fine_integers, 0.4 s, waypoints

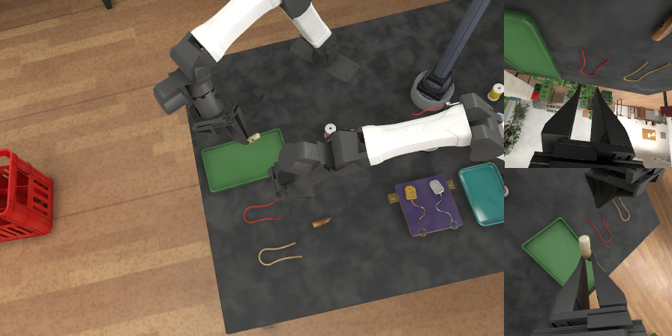R 437 -264 159, 20 54 -82, 83 36 44, 11. L 472 -122 79, 50 -44 -75, 65 76 -1, 22. Camera 719 114 1128, -22 -31 -93, -62 78 -11
43669,-26352,15869,-14661,-24992,-9027,1070,47184,-12185,7904,8369,22966,-3349,2200

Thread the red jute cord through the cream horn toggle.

43657,-26349,15787,-14648,-25074,-8936,767,48991,-14891,4186,8364,22950,-3377,2201
